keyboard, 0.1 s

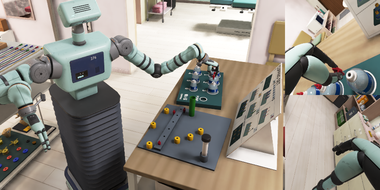R -404 693 792, 0 100 0, 59 0 -81, 81, tips 13 -10 103, 18 89 104, 3 90 105. L 398 789 1449, 13 99 1, -99 13 -6, 3, tips 13 -27 104, 13 -49 105, 6 -37 53. Base. Camera 925, -2 53 85, 100 3 0

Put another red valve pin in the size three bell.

L> d1 f2 s1 j1 x3
